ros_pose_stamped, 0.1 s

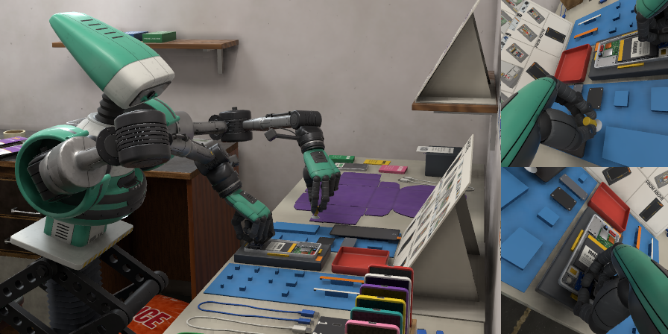R 450 -1 23, -7 0 -100, 100 -1 -7, 0, tips 18 36 107, 19 54 108, 7 45 64, -10 42 58, -22 41 52. L 562 164 74, 0 0 -100, -57 82 0, 4, tips 16 -36 125, 25 -55 126, 6 -56 125, -10 -43 56, -22 -42 51. Base. Camera 907 -1483 614, -29 92 -25, 96 29 -2
right_pose: {position: {x: 0.4499, y: -0.0014, z: 0.0226}, orientation: {x: -0.709, y: -0.705, z: 0.026, w: 0.026}}
right_gripper: {position: 0.0000}
right_thumb: {thumb_x: 0.0176, thumb_y: 0.0361, thumb_z: 0.1067}
right_index: {index_x: 0.0190, index_y: 0.0538, index_z: 0.1079}
right_middle: {middle_x: 0.0066, middle_y: 0.0448, middle_z: 0.0643}
right_ring: {ring_x: -0.0104, ring_y: 0.0421, ring_z: 0.0576}
right_little: {little_x: -0.0218, little_y: 0.0414, little_z: 0.0522}
left_pose: {position: {x: 0.5618, y: 0.1638, z: 0.0739}, orientation: {x: 0.299, y: -0.954, z: 0.001, w: 0.001}}
left_gripper: {position: 0.0043}
left_thumb: {thumb_x: 0.0157, thumb_y: -0.0362, thumb_z: 0.1246}
left_index: {index_x: 0.0249, index_y: -0.0551, index_z: 0.1262}
left_middle: {middle_x: 0.0064, middle_y: -0.0558, middle_z: 0.1252}
left_ring: {ring_x: -0.0099, ring_y: -0.0427, ring_z: 0.0561}
left_little: {little_x: -0.0219, little_y: -0.0419, little_z: 0.0510}
base: {forward: 0.0000, left: 0.0000, turn_left: 0.000}

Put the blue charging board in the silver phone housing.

right_pose: {position: {x: 0.4499, y: -0.0014, z: 0.0227}, orientation: {x: -0.709, y: -0.705, z: 0.026, w: 0.026}}
right_thumb: {thumb_x: 0.0177, thumb_y: 0.0351, thumb_z: 0.1067}
right_index: {index_x: 0.0190, index_y: 0.0553, index_z: 0.1079}
right_middle: {middle_x: 0.0066, middle_y: 0.0449, middle_z: 0.0644}
right_ring: {ring_x: -0.0106, ring_y: 0.0423, ring_z: 0.0576}
right_little: {little_x: -0.0214, little_y: 0.0409, little_z: 0.0526}
left_gripper: {position: 0.0000}
left_thumb: {thumb_x: 0.0167, thumb_y: -0.0462, thumb_z: 0.1216}
left_index: {index_x: 0.0228, index_y: -0.0483, index_z: 0.1239}
left_middle: {middle_x: 0.0062, middle_y: -0.0514, middle_z: 0.1232}
left_ring: {ring_x: -0.0100, ring_y: -0.0427, ring_z: 0.0565}
left_little: {little_x: -0.0215, little_y: -0.0420, little_z: 0.0510}
base: {forward: -0.0001, left: 0.0000, turn_left: 0.000}
